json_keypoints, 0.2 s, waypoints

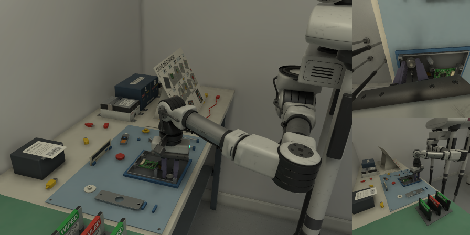R 546 269 22, 1 0 -100, 95 30 1, 23. Base. Camera 192 977 584, 39 -82 -42, -90 -44 3
{"arm": {"points": [545.5, 268.2, 142.4, 525.7, 262.2, 22.2, 567.1, 275.4, 22.6]}, "base": [0.0, 0.0, 0.000]}

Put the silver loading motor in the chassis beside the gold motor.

{"arm": {"points": [545.4, 268.5, 141.5, 518.6, 260.0, 21.2, 574.2, 277.7, 21.7]}}
